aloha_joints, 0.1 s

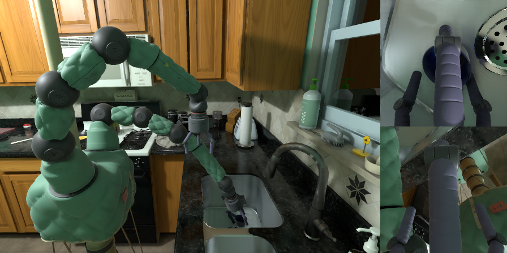R joints -27 24 25 85 -22 56 41, 495 22 485, 0 0 -100, 0 -100 0, 102. L joints 7 94 10 39 -54 19 6, 719 129 27, 38 -1 -93, -49 -85 -19, 74. Torso joints 381. Camera 483 -767 842, -3 95 -30, 100 2 -2
[0.122, 1.639, 0.174, 0.682, -0.937, 0.330, 0.104, 0.73, -0.470, 0.421, 0.442, 1.489, -0.378, 0.985, 0.711, 1.00, 0.381]

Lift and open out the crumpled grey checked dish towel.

[0.123, 1.641, 0.170, 0.684, -0.933, 0.331, 0.099, 0.73, -0.470, 0.421, 0.442, 1.489, -0.378, 0.986, 0.711, 1.00, 0.381]
